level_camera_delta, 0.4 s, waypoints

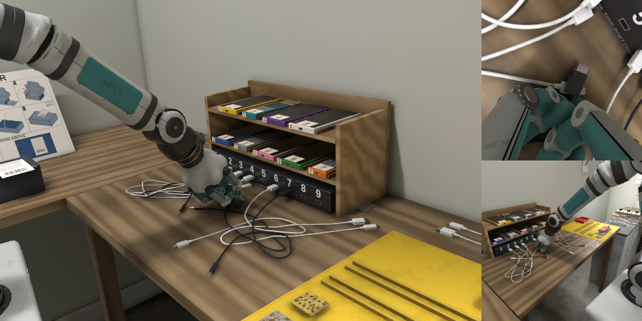R -58 449 980, 44 82 36, 58 4 -82, 4, tips 0 -2 139, -21 7 91, 8 12 148, 13 3 115, 9 -8 116. Base. Camera 459, -2 34 94, 100 7 0

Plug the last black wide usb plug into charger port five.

R500492500500500500496t500502498i501499502m499498498r499496496l502504496 B500500500
